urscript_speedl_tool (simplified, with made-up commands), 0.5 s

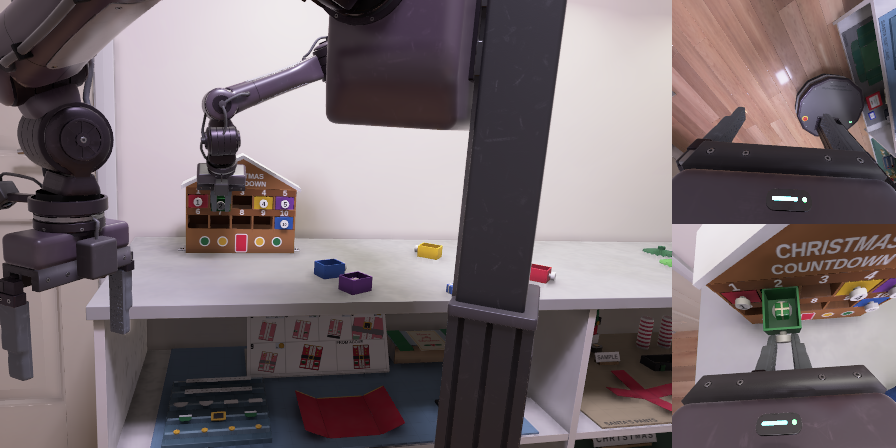R -275 229 1285, -12 81 57, 98 0 22, 20. L -254 240 501, 0 100 0, 38 0 92, 110. Base. Camera 372, 1 20 98, 100 -6 0

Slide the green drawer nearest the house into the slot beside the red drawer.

right: speedl(in_tool([0.012, 0.000, 0.010, 0.00, 0.00, 0.00]), a=5)
right: rq_move(227)
left: speedl(in_tool([0.000, 0.000, 0.000, 0.00, 0.00, 0.00]), a=5)
left: rq_move(0)
set_base([0.000, 0.000, 0.000])
